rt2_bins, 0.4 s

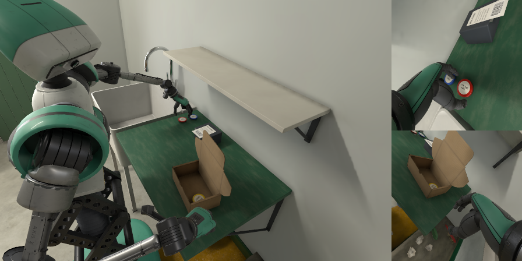R 307 -354 154, 12 7 -99, 85 51 14, 47, tips 15 16 124, 24 78 125, 7 78 125, -10 40 66, -21 39 59. L 550 448 49, 0 1 -100, -88 48 0, 68, tips 15 -5 124, 24 -88 125, 7 -88 125, -10 -40 66, -21 -39 60. Base. Camera 136 -680 807, 33 73 -59, 92 -38 5

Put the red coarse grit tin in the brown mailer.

0 128 128 128 128 128 128 130 128 128 128 128 128 128 128 128 128 128 128 128 128 128 128 128 124 107 128 128 128 75 128 128 128 128 128 128 128 128 128 128 128 128 128 128 128 128 128 128
